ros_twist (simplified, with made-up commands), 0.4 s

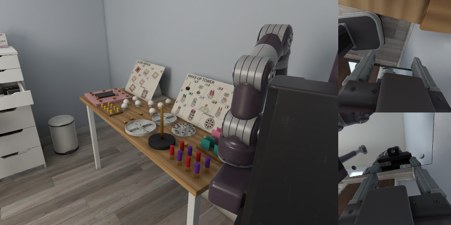R 330 -83 121, 2 8 -100, 96 -27 0, 80. L 393 136 124, -2 -8 -100, 96 -27 0, 80. Base. Camera -544 56 600, 77 51 -40, 56 -83 1

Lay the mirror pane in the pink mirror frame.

right_twist: {linear: {x: -0.001, y: 0.000, z: 0.001}, angular: {x: 0.00, y: 0.00, z: 0.00}}
right_gripper: {position: 0.080}
left_twist: {linear: {x: -0.001, y: 0.000, z: 0.001}, angular: {x: 0.00, y: 0.00, z: 0.00}}
left_gripper: {position: 0.080}
cmd_vel: {linear: {x: -0.026, y: 0.000}, angular: {z: 0.004}}
